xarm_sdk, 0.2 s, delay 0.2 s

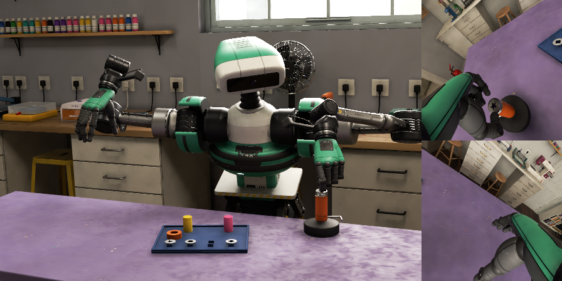R 445 -365 1061, 0 0 -100, 96 -29 0, 96, tips 15 -12 123, 21 106 124, 4 106 125, -13 107 122, -28 104 102. L 506 291 934, 0 0 -100, -98 -21 0, 22, tips 17 -21 106, 17 -72 108, 6 -44 74, -10 -40 66, -21 -39 59. Base. Camera 2161 484 1401, -94 -28 -19, -28 96 -3
right.set_servo_cartesian([444.6, -365.3, 1061.0, -179.9, -0.1, 73.1])
right.set_gripper_position(850)
right.move_thumb(15.0, -12.0, 123.1)
right.move_index(21.1, 105.6, 124.2)
right.move_middle(4.0, 106.3, 125.3)
right.move_ring(-12.5, 106.7, 121.6)
right.move_little(-28.1, 104.4, 102.2)
left.set_servo_cartesian([506.2, 291.1, 934.2, -179.9, -0.2, -78.0])
left.set_gripper_position(192)
left.move_thumb(16.8, -21.3, 106.4)
left.move_index(16.9, -72.5, 107.6)
left.move_middle(6.5, -43.5, 74.4)
left.move_ring(-9.6, -40.4, 66.2)
left.move_little(-21.0, -39.5, 59.5)
base.move(0.0, 0.0, 0.0)

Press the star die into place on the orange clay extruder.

left.set_servo_cartesian([505.6, 291.1, 931.3, -179.9, -0.3, -78.0])
left.set_gripper_position(193)
left.move_thumb(17.1, -20.9, 106.2)
left.move_middle(6.5, -42.7, 73.6)
left.move_ring(-9.7, -40.4, 65.5)
left.move_little(-21.7, -39.6, 59.0)
base.move(-0.1, 0.0, 0.0)
